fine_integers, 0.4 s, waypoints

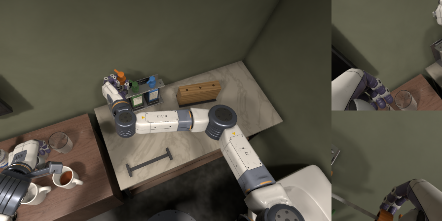R 715 -2 298, 72 -65 -26, 67 74 0, 28, tips 14 26 124, 24 69 125, 6 69 125, -10 43 56, -22 41 51. L 498 301 347, 7 -11 -99, -100 0 -7, 24, tips 15 -27 124, 21 -66 126, 4 -66 125, -13 -67 121, -28 -69 110. Camera 219 86 1055, 37 -24 -90, -39 -92 8
71453,-234,29849,6691,17379,-5179,2832,1450,2592,12380,2372,6906,12491,619,6941,12504,-1001,4293,5580,-2188,4137,5070,49847,30066,34742,21935,-22019,2040,2433,1529,-2711,12426,2096,-6642,12558,388,-6646,12520,-1258,-6674,12147,-2754,-6898,10954

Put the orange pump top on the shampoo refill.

73432,1858,29918,6319,16499,-5332,1376,1616,4141,12017,2270,6092,12307,595,6083,12218,-1013,4317,5570,-2116,4055,5110,49838,30032,34747,21925,-22016,2056,2427,1541,-2701,12429,2094,-6658,12562,390,-6650,12517,-1256,-6679,12144,-2750,-6903,10952
